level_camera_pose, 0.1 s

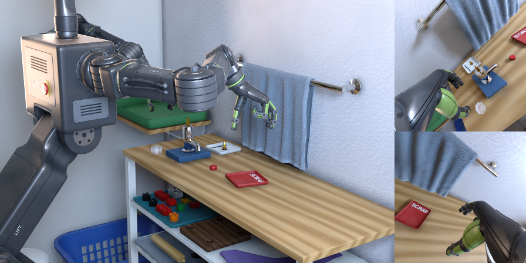R 157 456 1654, -1 100 1, 97 1 26, 92, tips 15 -7 124, 24 101 125, 6 101 125, -10 40 66, -21 39 60. L -129 506 2075, -1 100 1, -91 0 -41, 54, tips 15 -12 124, 24 -81 126, 7 -81 125, -10 -40 66, -22 -39 59. Base. Camera 681, 0 28 96, 100 0 0
R539614663499600501597501526092t500500500i500500500m500500500r500500500l500500500 L468626769499600501409500459054t500500500i500500500m500500500r500500500l500500500 B500500500

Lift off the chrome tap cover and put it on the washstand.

R540614663499600501597501526092l501500500 L478624765499600501409500459054
